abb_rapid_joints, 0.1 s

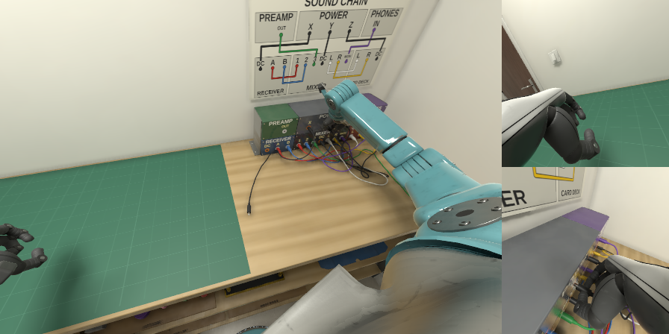R joints 34 59 -7 83 27 -92 110, 504 -634 92, 43 3 -90, -30 -94 -17, 1, tips 19 36 106, 18 58 107, 6 46 62. L joints 31 54 -31 130 17 -69 78, 525 242 119, 38 -28 -88, -90 -32 -29, 12, tips 17 -28 107, 17 -66 108, 6 -44 74. Torso joints 272. Base. Head -33 45. Camera 150 -44 509, 59 -39 -71, -55 -84 0
T_ROB_R: MoveAbsJ [33.9,59.3,-6.6,82.9,26.5,-92.1,109.7], vmax, fine, tool0;
T_ROB_R: g_MoveTo 0.7;
T_ROB_R: Set_thumb [18.6,35.8,106.1];
T_ROB_R: Set_index [18.4,57.6,107.3];
T_ROB_R: Set_middle [6.1,45.6,61.9];
T_ROB_L: MoveAbsJ [30.9,53.9,-31.0,130.5,17.0,-69.1,77.8], vmax, fine, tool0;
T_ROB_L: g_MoveTo 11.8;
T_ROB_L: Set_thumb [17.5,-28.1,106.7];
T_ROB_L: Set_index [17.5,-66.2,107.8];
T_ROB_L: Set_middle [6.0,-43.6,73.8];
Set_torso [271.5];
Set_base [0.0,0.0,0.0];
Set_head [-33.1,45.0];

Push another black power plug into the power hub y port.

T_ROB_R: MoveAbsJ [34.5,59.1,-6.9,82.6,26.3,-92.0,109.5], vmax, fine, tool0;
T_ROB_R: g_MoveTo 0.0;
T_ROB_R: Set_thumb [20.1,47.9,99.6];
T_ROB_R: Set_index [21.0,45.5,99.8];
T_ROB_R: Set_middle [6.0,44.6,62.8];
T_ROB_L: MoveAbsJ [30.9,53.9,-31.0,130.4,17.0,-69.1,77.8], vmax, fine, tool0;
T_ROB_L: g_MoveTo 11.7;
T_ROB_L: Set_thumb [16.7,-28.0,106.7];
T_ROB_L: Set_index [17.1,-66.4,107.6];
T_ROB_L: Set_middle [5.7,-43.9,73.8];
Set_base [0.1,0.0,0.0];
Set_head [-33.2,45.0];
